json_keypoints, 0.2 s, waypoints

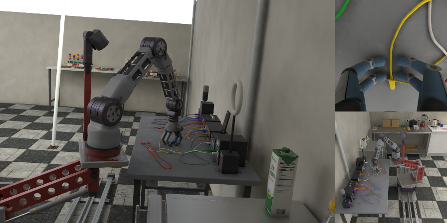R 716 267 798, 0 -1 -100, -93 -36 1, 20, tips 19 -18 130, 18 18 131, -18 18 131, -18 -18 131. Base. Camera 122 -1531 1420, 29 93 -21, 96 -28 7
{"arm": {"points": [716.1, 268.1, 918.0, 734.3, 274.6, 797.9, 696.9, 260.1, 798.2], "thumb": [18.8, -18.2, 130.5], "index": [18.4, 17.9, 130.8], "middle": [-18.4, 18.3, 131.0], "ring": [-18.4, -18.0, 130.8]}, "base": [0.0, 0.0, 0.000]}

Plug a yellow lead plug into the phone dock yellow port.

{"arm": {"points": [714.9, 272.8, 918.0, 732.8, 279.9, 797.9, 695.9, 264.4, 798.1], "thumb": [18.8, -18.2, 130.4], "index": [18.4, 18.0, 130.7], "ring": [-18.4, -18.1, 130.7]}, "base": [0.0, 0.3, 0.000]}
